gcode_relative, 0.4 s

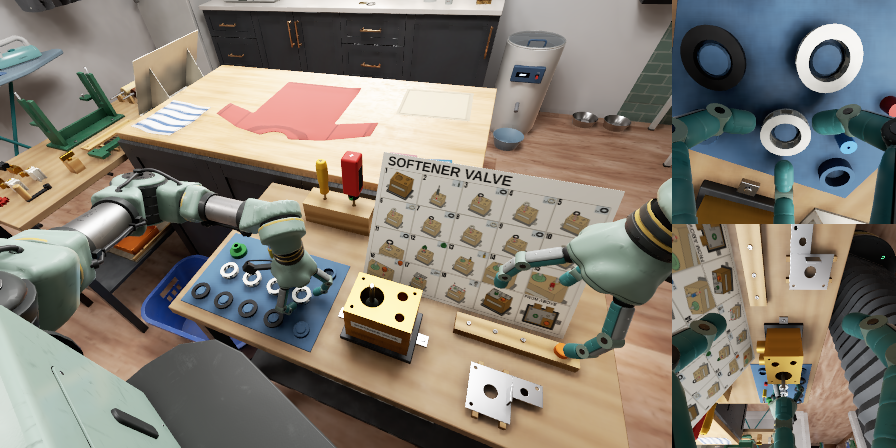R 515 -176 243, -8 26 -96, -97 20 14, 110, tips 0 -63 147, 55 31 147, -55 31 147. L 392 225 18, 0 0 -100, 30 95 0, 52, tips 0 34 135, 30 -17 135, -29 -17 135. Base. Camera 178 -125 651, 49 49 -72, 64 -76 -8

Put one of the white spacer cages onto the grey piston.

T1 G91 G1 X0.0 Y0.0 Z0.0 A0.0 B0.0 C0.0 S109.7
T2 G91 G1 X-0.1 Y0.0 Z-1.1 A0.0 B0.0 C0.0 S47.2
T2 M100 (thumb) 0.0 -3.7 -1.6
T2 M100 (index) -3.7 1.9 -1.9
T2 M100 (middle) 3.0 1.3 -2.3
